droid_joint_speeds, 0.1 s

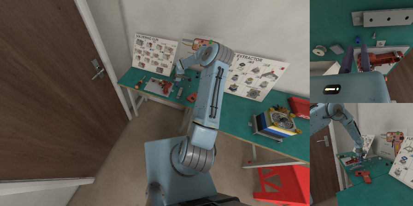R joints 27 53 26 88 -44 54 -72, 631 -114 45, 0 0 -100, -93 38 0, 20. Torso joints 511. Head -9 55. Camera 11 174 688, 57 -9 -82, -15 -99 0

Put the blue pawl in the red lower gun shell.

[-0.02, 0.07, -0.03, 0.00, -0.01, -0.07, 0.04, 0.73, -0.001, 0.00, 0.00]
